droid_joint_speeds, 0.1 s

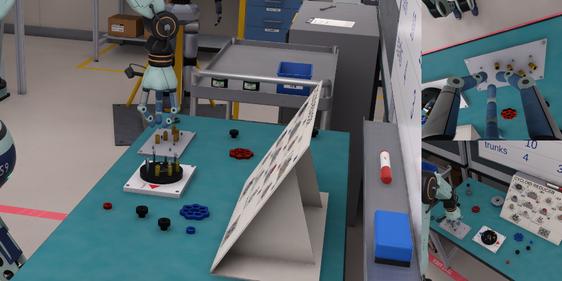R joints -32 25 112 -8 37 -12, 369 240 73, 0 -1 -100, 64 77 -1, 19, tips 0 -18 147, 15 9 146, -15 9 147. Torso joints 262. Base. Camera 957 -1376 656, -25 90 -34, 96 28 5

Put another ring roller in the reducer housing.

[-0.06, 0.13, -0.03, -0.03, -0.07, -0.17, 0.87, 0.000, 0.000, 0.000, 0.000, 0.000, 0.000, 0.000, 0.000, 0.000, 0.000, 0.000, 0.000, 0.00]
